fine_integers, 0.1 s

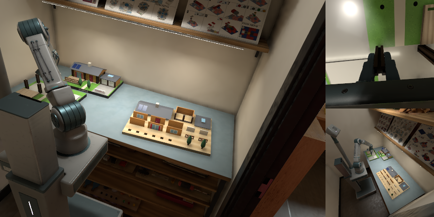R 418 400 85, -4 5 -100, -2 100 5, 16. Base. Camera -572 -520 854, 82 17 -55, 29 -94 15
41833,39960,8490,346,-31004,-731,1559,0,0,0

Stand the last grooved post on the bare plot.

42133,39926,8376,346,-31005,-727,0,-13,1,3
